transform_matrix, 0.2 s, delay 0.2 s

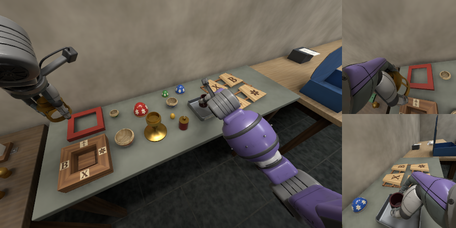R 577 -243 901, 61 27 -74, 40 -92 0, 24, tips 15 18 124, 15 69 126, 7 45 63, -10 42 57. L 471 262 1022, 0 0 -100, -64 -76 0, 50, tips 16 -15 124, 22 -79 126, 4 -81 125, -12 -73 122. Base. Head -10 49. Camera 169 -13 1293, 65 -11 -75, -17 -99 0
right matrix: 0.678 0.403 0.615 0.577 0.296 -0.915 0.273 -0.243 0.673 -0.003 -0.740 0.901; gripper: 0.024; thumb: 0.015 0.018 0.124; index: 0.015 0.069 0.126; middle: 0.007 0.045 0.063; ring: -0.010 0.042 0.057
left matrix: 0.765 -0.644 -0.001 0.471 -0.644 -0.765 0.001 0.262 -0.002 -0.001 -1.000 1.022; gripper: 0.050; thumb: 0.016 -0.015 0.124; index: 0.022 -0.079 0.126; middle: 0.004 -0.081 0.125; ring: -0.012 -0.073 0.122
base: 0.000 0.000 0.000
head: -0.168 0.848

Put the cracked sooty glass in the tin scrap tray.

right matrix: 0.678 0.403 0.615 0.577 0.296 -0.915 0.273 -0.243 0.673 -0.003 -0.740 0.883; gripper: 0.009; thumb: 0.016 0.031 0.122; index: 0.017 0.056 0.123; ring: -0.010 0.042 0.056
left matrix: 0.765 -0.645 -0.001 0.471 -0.645 -0.765 0.002 0.262 -0.002 -0.001 -1.000 1.022; gripper: 0.036; thumb: 0.018 -0.051 0.114; index: 0.021 -0.057 0.121; middle: 0.005 -0.069 0.123; ring: -0.012 -0.072 0.122
